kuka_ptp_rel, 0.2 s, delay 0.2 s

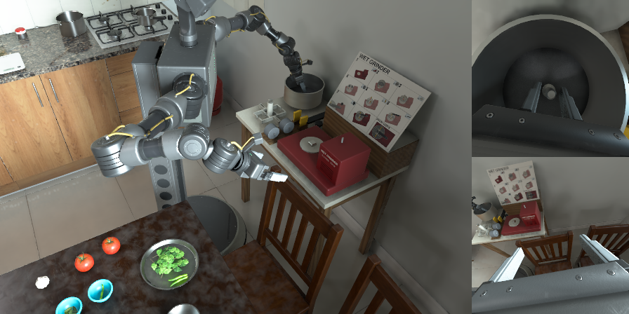R joints 75 118 -57 120 -47 34 -99, 355 -531 501, 68 44 -59, 58 -81 5, 110. L joints 81 58 -123 72 -27 -3 -67, 592 562 89, 42 3 -91, 7 -100 0, 36. Torso joints 802. Base. Camera 296 -1383 1314, -4 74 -67, 100 4 -1

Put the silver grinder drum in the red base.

L: PTP_REL {A1 -0.05, A2 -0.02, A3 0.00, A4 -0.06, A5 0.04, A6 0.03, A7 -0.01}
L: GRIP(31.3)
